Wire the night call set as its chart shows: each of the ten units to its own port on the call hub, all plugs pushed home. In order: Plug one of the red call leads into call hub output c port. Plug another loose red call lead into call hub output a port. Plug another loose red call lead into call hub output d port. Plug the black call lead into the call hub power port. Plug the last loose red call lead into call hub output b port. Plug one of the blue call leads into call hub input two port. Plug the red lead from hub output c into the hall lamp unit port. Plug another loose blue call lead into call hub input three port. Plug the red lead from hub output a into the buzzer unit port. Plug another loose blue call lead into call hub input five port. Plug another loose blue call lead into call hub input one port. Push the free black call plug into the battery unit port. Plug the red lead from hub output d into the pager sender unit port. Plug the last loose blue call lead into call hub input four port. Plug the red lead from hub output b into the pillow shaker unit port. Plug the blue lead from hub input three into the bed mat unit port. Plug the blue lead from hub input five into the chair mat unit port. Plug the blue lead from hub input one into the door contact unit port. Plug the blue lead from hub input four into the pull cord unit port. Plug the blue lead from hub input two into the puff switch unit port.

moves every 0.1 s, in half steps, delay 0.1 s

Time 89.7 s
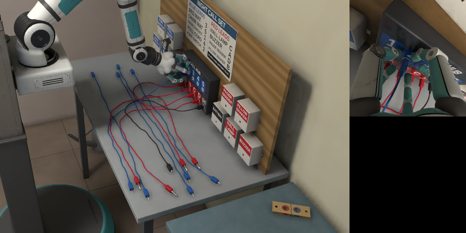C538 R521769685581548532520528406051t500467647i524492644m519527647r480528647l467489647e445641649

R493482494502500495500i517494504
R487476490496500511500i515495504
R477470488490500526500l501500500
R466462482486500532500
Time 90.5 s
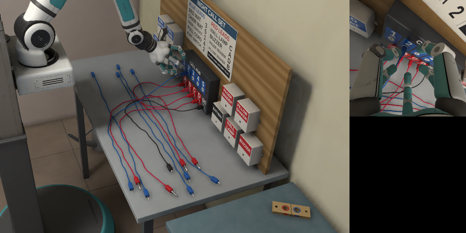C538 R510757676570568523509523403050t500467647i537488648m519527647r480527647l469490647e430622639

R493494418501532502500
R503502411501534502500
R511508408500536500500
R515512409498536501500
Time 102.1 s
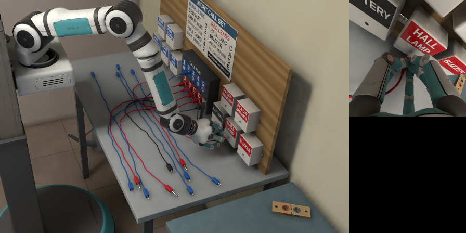C538 R556789593577554533522526406004t500492641i507498641m505507642r497513643l489490644e465664585

R515498509
R515498509
R517496510
R520496511
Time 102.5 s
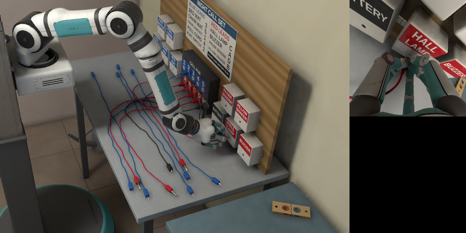C538 R559789594577554533522526406004t500492641i507498641m505507642r497513643l489490644e465665586

R520496511
R520496511
R518496512
R516494511l530519470
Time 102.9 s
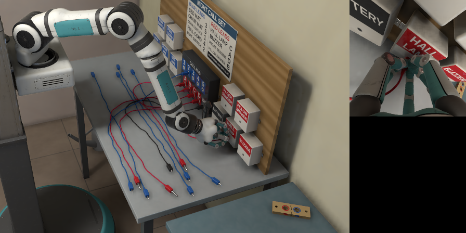C538 R561789594577555533522526406004t500492641i507498641m505507642r497513643l489490644e466666587

Ri474508476
R509496507
R504496505l530519471
R502496506
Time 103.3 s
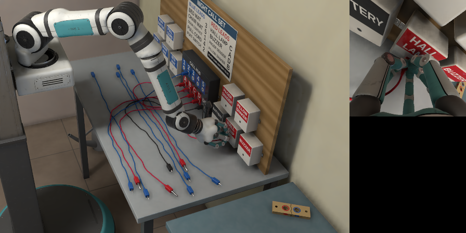C538 R561789594577555533522526406004t500492641i507498641m505507642r496513643l489490644e466666587

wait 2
R504496505t500509494i485504490m490486489r509483488l517510488
Rt500501500i499500500m500499500r500499500l501500500
R506494504t500499500i501500500m500501500r500501500l499500500
R506492504m500501500
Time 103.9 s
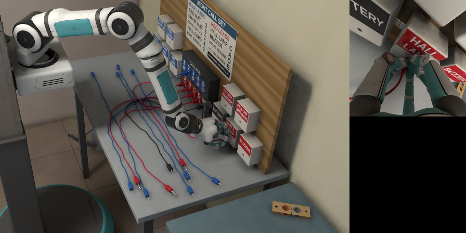C538 R562789595577554533522526406009t500490642i509498642m506509644r495516645l487489645e466666587

R501492502502500495500t500493501i506498501m504506501r496501500l495502500
R496490500506500489500t500487503i512496503m508509502r493504501l491501501
R493492499507500486500t500483504i516494504m510512502r491507501l488499501
R492490497506500484500t500483503i517494503m510513502r488511501l486500501
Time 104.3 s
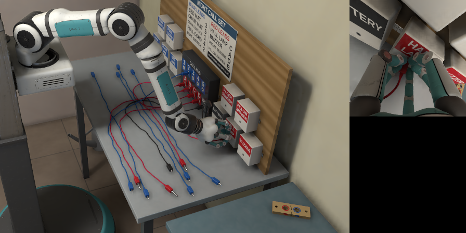C538 R562788595580548535524528407027t500478645i519495644m512517645r489520646l480490645e466667586

R492486497504500489500t500489502i512495502r490508501l489500501
R489480496501500497500i511496502r494504501
R484476494495500513500i508497502m502503501
R475472491488500527500t500499500i504499501
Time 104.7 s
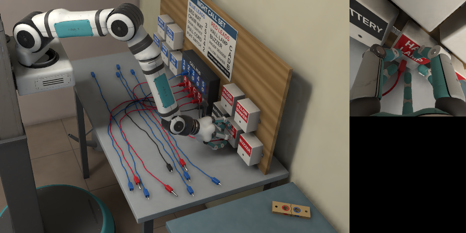C538 R559784594581548535524528407049t500468647i532490646m519526646r480527647l469490646e464663585

R464462487484500533500i500500501
R455458482486502532500i498501500
R457460477492508521500
R464466476497516508500
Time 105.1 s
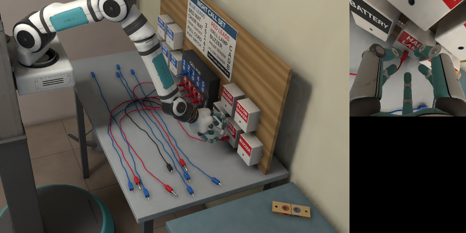C538 R551777590570566528516524404050t500467646i532490647m519526647r480527647l469490646e458648587

R470474476499526503500
R475480472499532503500
R479484467501534502500
R486488462501534502500
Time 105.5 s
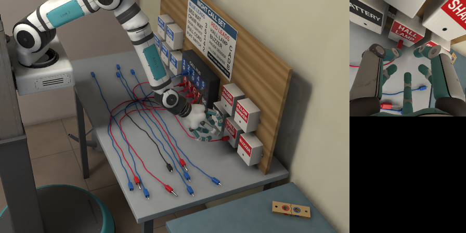C538 R546773583573567512495524403050t500467646i531490647m519526647r480527647l469490646e454641589

R489494459499534503500
R493496457499534503500
R496498456500536500500
R499500457500536500500
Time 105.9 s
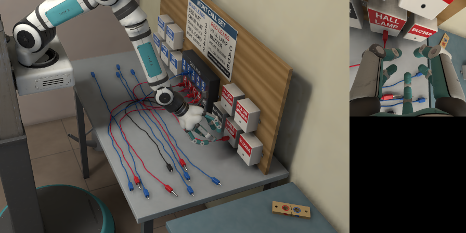C538 R545772574573568494470524408050t500467646i531490647m519527647r480527647l469490646e453639590

R499500457499536503500
R499500457499536503500
R499502457500536500500
R500504459500536500500
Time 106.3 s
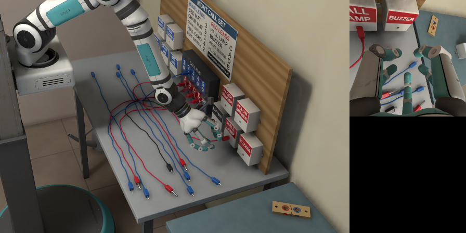C538 R545773564568569475447523419050t500467646i531490647m519527647r480527647l469490646e454640591

R501506458499536503500
R502510460499536503500
R501518462501536502500
R504522468500534500500
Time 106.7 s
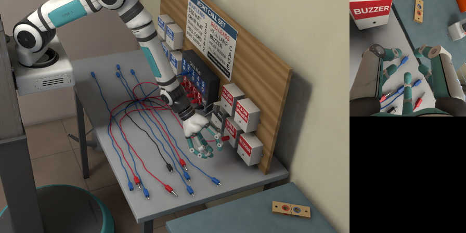C538 R545776555558570459427522435050t500467646i531490647m519527647r480527647l469490646e457644592

R505526476500530500500
R504526485500524500500
R501514493500514500500
hold
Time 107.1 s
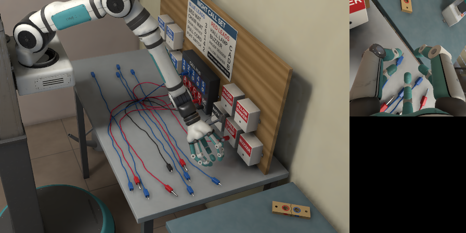C538 R546781551550571450417522449050t500467646i531490647m519527647r480527647l469490646e461651593

hold
hold
R506514493
R513530486
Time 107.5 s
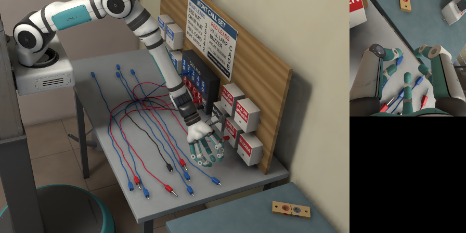C538 R547782550550571450417522449050t500467646i531490647m519526647r480527647l469490646e461652593

R517544479
R517550479
R510550487
R503544497
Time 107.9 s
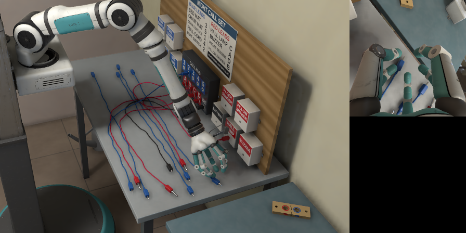C538 R550793546549571450417522449050t500467646i531490647m519526647r480527647l469490646e465662590

R498532501
R496522502t500501500i498501500m499498500r502498500l501501500
R496510502t500505500i494502500m497495500r504495500l504502500
R494504502t500508500i491503500m495493500r505493500l508503500
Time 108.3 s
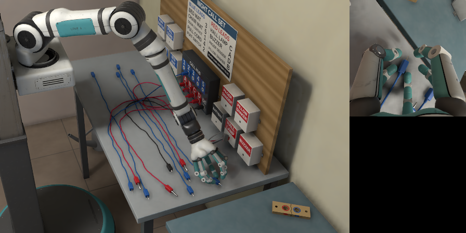C538 R550798546550571450417522449046t500468646i530491647m518525647r483525647l471490646e467667590

R494504502t500511500i489503500m493491500r505492500l509504500
R495504504t500511500i488503499m493490499r506491499l510504500
Ri494502499m496495499r503495499l509503500
R498498501i494502500m497495500r499500500l498500500
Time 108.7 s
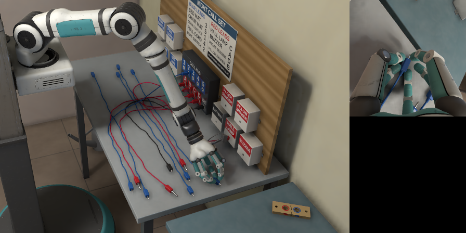C538 R550799547550571450417522449024t500481647i518494647m511515647r489518647l480492647e467668590

Rt500502499i496501498m498497498r502495498l504503498
Rt500508495i486505492m491488492r508486492l514506491
R498488501t500517489i476508482m485479482r516476482l527510482
R498480501t500518488i475508481m484479481r516474480l528512480
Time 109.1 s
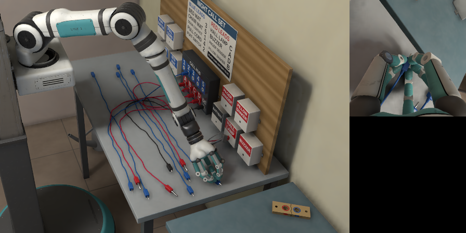C538 R550799547550571450417522449010t500488643i508497642m506508642r494515644l486490644e467667590

R496470502t500519486i475509477m484477477r516472474l529516475
R493462503t500519486i474509477m483476475r516471473l529518473
R493454505l529518473
R492456506i476508478
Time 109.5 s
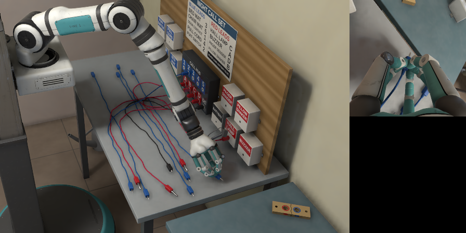C538 R549791547550571450417522449006t500490641i505498640m506508641r497513643l488490643e465660591

R495472504
R496490502498500501500
hold
hold
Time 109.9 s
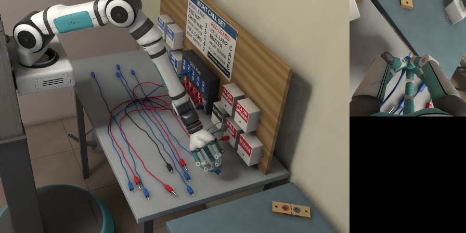C538 R549788548550570449417521449006t500490641i505498640m506508641r497513643l488490643e464658592

hold
R499472503500496500500
R499444507502492499500
R496422517501488497500
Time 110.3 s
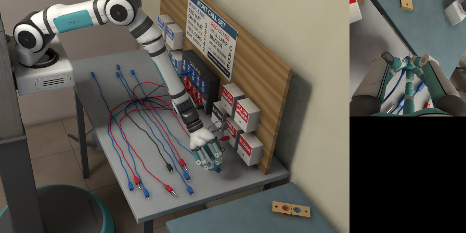C538 R549782549551570451418522446006t500490641i505498640m506508641r497513643l488490643e462653592

R492416527499482498500
R486414543498478496500
R477418558500476496500
R471432574501474497500
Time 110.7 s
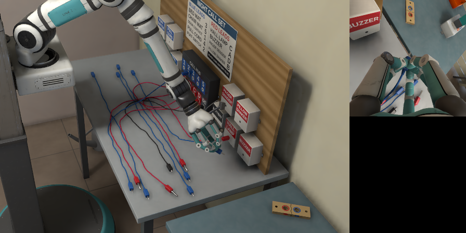C538 R547765558560569459428524435006t500490641i505498640m506508641r497513643l488490643e453637595

R467450584499474498500
R462468593499474498500
R461478595498476496500
R459486596500476496500
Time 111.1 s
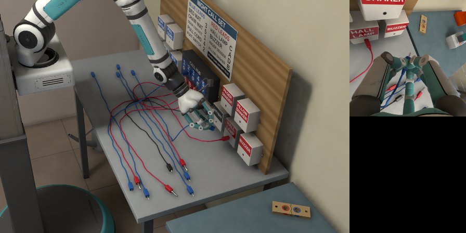C538 R539757578568567470442524422006t500490641i505498640m506508641r497513643l488490643e445627602

R459494596501474497500
R459500596501474497500
R459502596500474496500
R459504596500474496500
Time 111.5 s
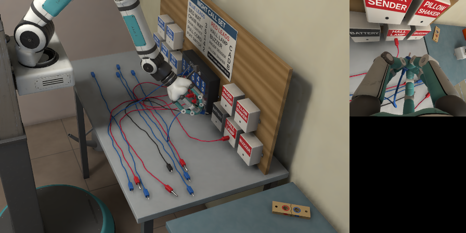C538 R531756599574565484459525413006t500490641i505498640m506508641r497513643l488490643e441623609

R459506596499474498500
R459508596499476498500
R458510594501476497500
R458510594501474497500
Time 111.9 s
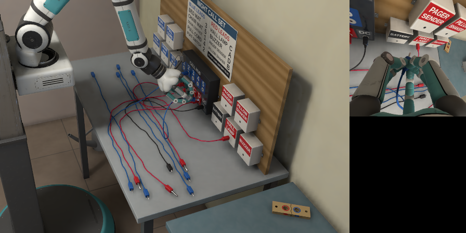C538 R523758621577564497476525406006t500490641i505498640m506508641r497513643l488490643e439623617

R460510594501474497500
R462510595500474496500
R463512596500474496500
R466514598501474497500
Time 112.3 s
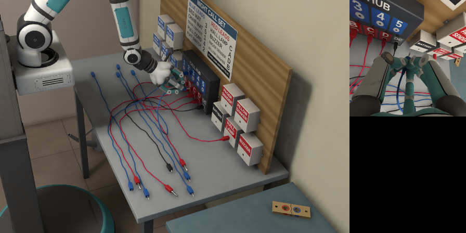C538 R515761642578562512495525403006t500490641i505498640m506508641r497513643l488490643e439624626

R471520595501474497500
R483528592501474497500
R500532587501476497500
R522532567499480498500
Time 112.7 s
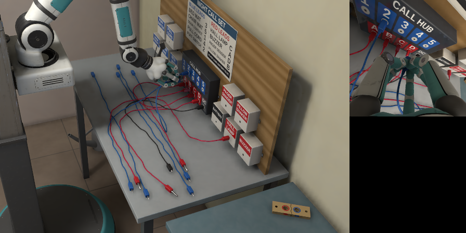C538 R511767663575560526513525404006t500490641i505498639m506508641r497513643l488490643e442630636

R537528545499484498500
R540518526
R533510516502496499500
R518502507
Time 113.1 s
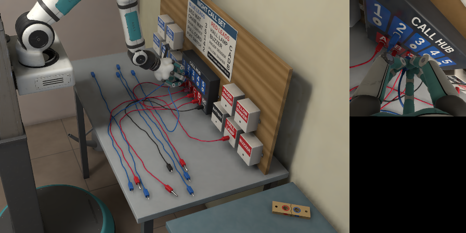C538 R519772671574560531520525405006t500490641i505498639m506508641r497513643l488490643e447636639

hold
hold
hold
hold
hold
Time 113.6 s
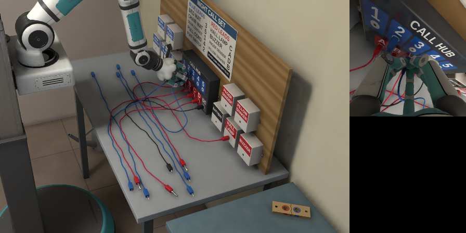C538 R520772671574560532521525405006t500490641i505498639m506508641r497513643l488490643e447637639

R498498496
R499498494
hold
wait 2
R504498500500502500500
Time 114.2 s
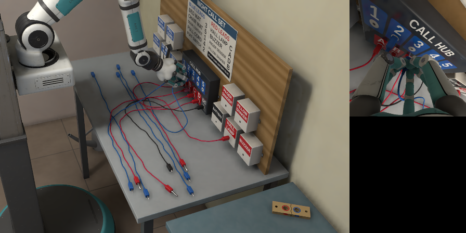C538 R520772671574560532521525405006t500490641i505498639m506508641r497513643l488490643e447637638

R510496502
R510496502500502500500
R507498501
R508498503
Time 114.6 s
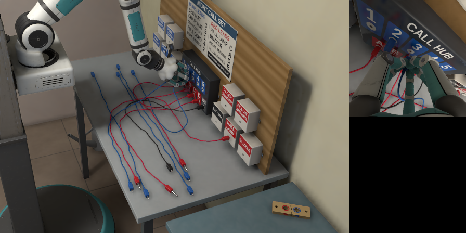C538 R522772672574560531519525405006t500490641i505498639m506508641r497513643l488490643e447637639

R510498502
hold
hold
hold
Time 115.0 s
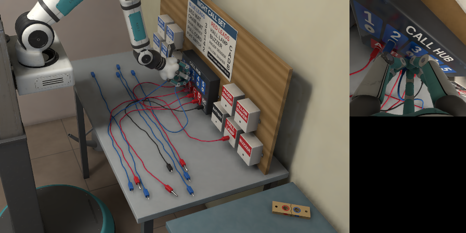C538 R523771672574560531519525405006t500490641i505498639m506508641r497513643l488490643e447637639

R504498498
R506498499
R511498504
R516498506
R518498505
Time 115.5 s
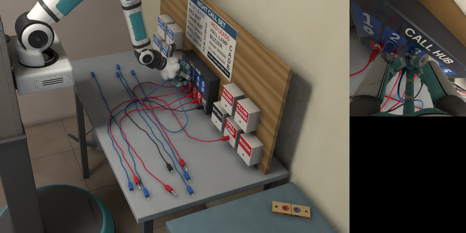C538 R525772673574560531519525405006t500490641i505498639m506508641r497513643l488490643e448638639

R518498505
R520498507
R520496507
hold
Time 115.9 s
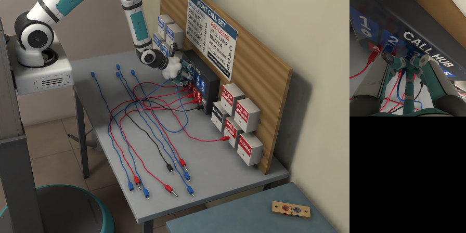C538 R526771674574560530519525405006t500491641i504499639m505508641r497513643l488490643e448638639

hold
R512498503
R509498501
R506498499
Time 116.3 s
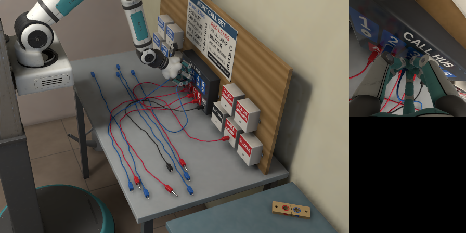C538 R526771674574560530519525405006t500490641i504499639m505508641r497513643l488490643e448638639

hold
hold
Rt500514489i481506482m485479479r513475477l526514477
R506494499t500500498i497501496m496493494r504489492l510508492
Rt500483504i519494505m509512503r491508501l489500501
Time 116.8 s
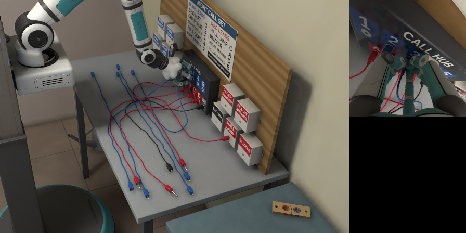C538 R526771674574560530519525405007t500489641i505498639m506508641r497513643l488490643e448638639

R507492501503500497500t500478506i526492508m514519506r486514504l481497504
R504490498505500487500i524493507r484516504l479497504
R498492496508500479500i518495505r486512503l482500503
R499490498510500478500t500496500i517495504m503505501r494504501l493502501
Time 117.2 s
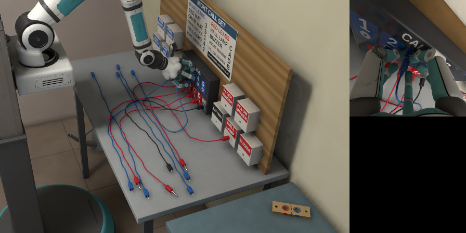C538 R526770674578553532521526406048t500468647i522493643m518525647r482528646l469487646e449640640

R499488498509500481500i516495504r499499500l499502500
R496484495i516495504l502501500
R493480494501500497500i515495504
R488474492495500513500i513496504
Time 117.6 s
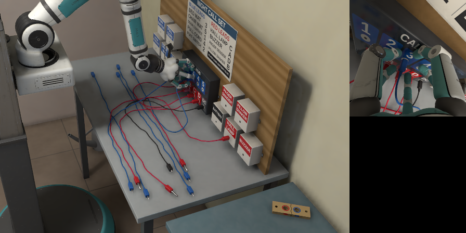C538 R525767673582545534523528407050t500467646i531490646m519527647r480527646l468490646e449641640

R477470488490500526500i511496503l501500500
R466460482486500532500
R457458475486502532500i500500501
R454460465490508522500i493502499
